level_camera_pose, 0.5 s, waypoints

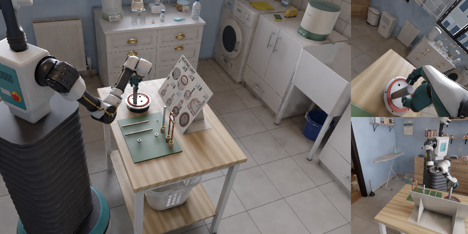R -140 1064 1468, -1 100 0, -39 0 92, 37, tips 15 21 124, 24 72 125, 7 73 125, -10 40 66, -21 40 59. Base. Camera 1233, 6 65 76, 100 -9 0
R465766617499600500461500592037t500500500i500500500m500500500r500500500l500500500 B500500500

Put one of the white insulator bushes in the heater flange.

R465758617499600500461500592037r500500499l501500500
